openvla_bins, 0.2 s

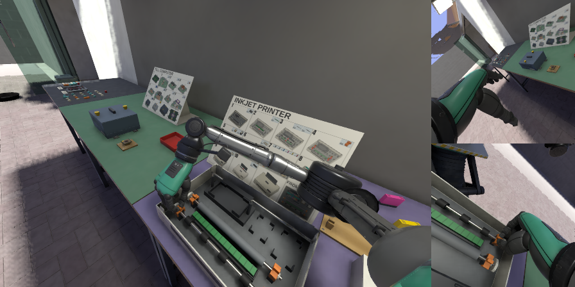R -103 173 423, -1 85 53, -62 41 -67, 0, tips 16 38 123, 17 54 124, 7 45 63, -10 43 56, -22 42 51. L -523 -85 190, -17 60 78, 30 79 -54, 96, tips 15 12 123, 21 -106 124, 4 -106 125, -13 -107 122, -28 -104 102. Base. Camera 441, 6 -83 -55

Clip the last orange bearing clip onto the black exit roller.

128 130 130 128 128 128 0 128 128 128 128 128 128 128 128 128 128 128 128 128 128 128 128 128 128 128 128 128 255 128 128 128 128 128 128 128 128 128 128 128 128 128 128 128 128 128 128
